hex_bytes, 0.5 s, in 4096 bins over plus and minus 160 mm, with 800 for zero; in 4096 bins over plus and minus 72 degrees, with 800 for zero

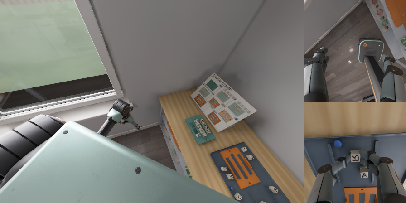R 687 810 -193, 0 100 0, -96 0 -26, 20, tips 0 -19 146, 12 18 147, -12 18 147. L -163 689 290, 0 100 0, 92 0 -39, 126, tips 0 75 145, 12 -74 147, -12 -74 147. Base. Camera 844, 0 81 58, 100 0 0

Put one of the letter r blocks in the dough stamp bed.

74183D59E8028038AAFAE80086F7CC8007AB7E28007B27DD800800800800800800000800800800800800800800800800800800800
